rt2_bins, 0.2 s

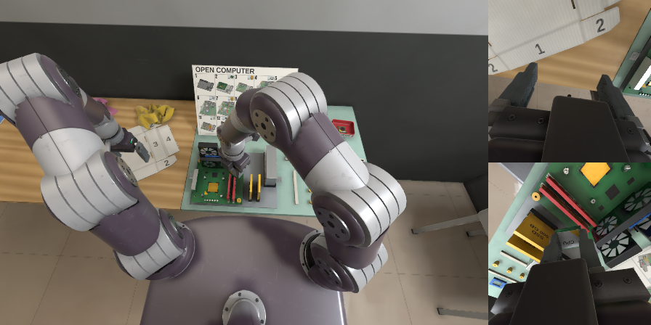R 348 53 125, 0 -2 -100, 59 81 -2, 30. L 369 426 152, 1 0 -100, 0 -100 0, 94. Base. Camera 7 6 807, 48 2 -88, 5 -100 0

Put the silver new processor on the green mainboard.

0 119 162 117 129 129 187 255 128 128 128 128 128 128 0 128 128 128
